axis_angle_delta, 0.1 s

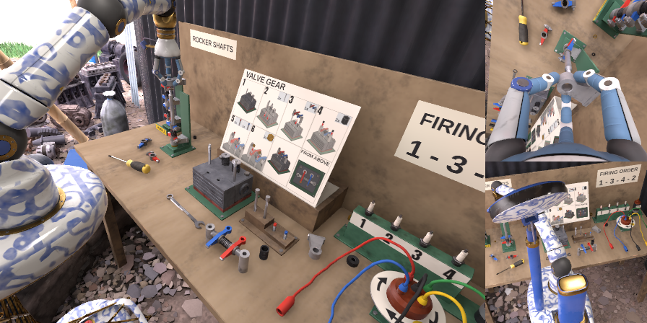R 590 273 299, 0 0 -100, 100 2 0, 26, tips 0 -20 146, 19 11 147, -18 11 146. Base. Camera 85 -620 609, 61 58 -54, 72 -69 7

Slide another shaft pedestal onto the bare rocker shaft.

position: 0.4 0.4 -0.6; rotation: 0.05 -0.98 0.17 0.5; gripper: 1.2; thumb: 0.0 1.1 -0.5; index: -1.8 -1.0 -0.9; middle: 1.7 -0.8 -0.8
